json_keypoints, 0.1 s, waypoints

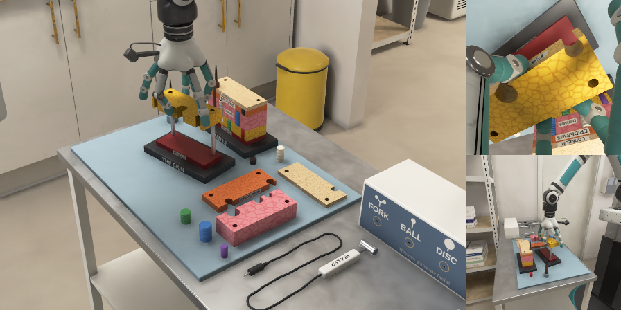R 516 -209 146, -2 -2 -100, 99 -14 -2, 57, tips 0 -36 147, 89 -29 145, 22 30 146, -21 29 146, -99 -32 140. Base. Camera -431 -963 793, 70 46 -54, 55 -84 0
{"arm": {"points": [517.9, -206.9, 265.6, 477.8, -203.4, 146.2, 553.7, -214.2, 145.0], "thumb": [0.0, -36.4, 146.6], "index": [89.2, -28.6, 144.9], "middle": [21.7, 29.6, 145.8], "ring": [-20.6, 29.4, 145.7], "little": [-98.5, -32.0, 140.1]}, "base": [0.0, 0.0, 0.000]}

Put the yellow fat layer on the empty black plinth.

{"arm": {"points": [516.7, -207.0, 259.6, 485.0, -204.4, 139.8, 546.6, -213.1, 139.4], "thumb": [0.0, -14.1, 136.8], "index": [89.8, -28.9, 144.6], "middle": [16.6, 11.7, 139.7], "ring": [-18.4, 10.5, 138.7], "little": [-92.2, -29.9, 143.8]}, "base": [-0.2, -0.6, 0.000]}
